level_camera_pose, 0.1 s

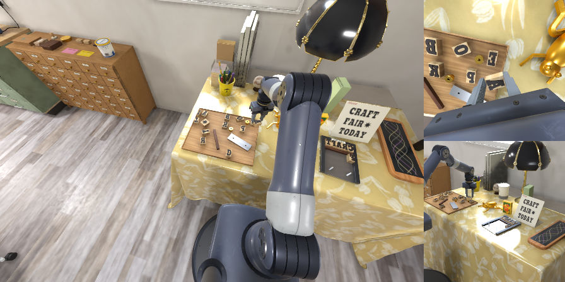R 250 664 589, -1 100 1, 98 0 22, 41. Base. Camera 751, 0 83 56, 100 0 0
R562666397499600501598500522041 B500500500

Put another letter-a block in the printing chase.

R578666390499600501594500535035
